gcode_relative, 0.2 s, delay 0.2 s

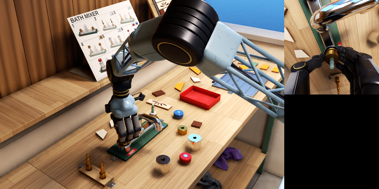R 762 38 84, 0 0 -100, -92 38 0, 37, tips 0 -30 175, 30 24 177, 0 30 178, -30 25 177. Camera 111 793 820, 52 -70 -49, -81 -59 -2

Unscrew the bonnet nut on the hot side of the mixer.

G91 G1 X0.6 Y-0.3 Z0.8 A0.0 B0.0 C20.0 S20.8
M100 (thumb) 0.0 3.1 -1.2
M100 (index) 0.0 -2.2 -0.8
M100 (middle) 0.0 -3.5 -1.0
M100 (ring) 0.0 -2.2 -0.8
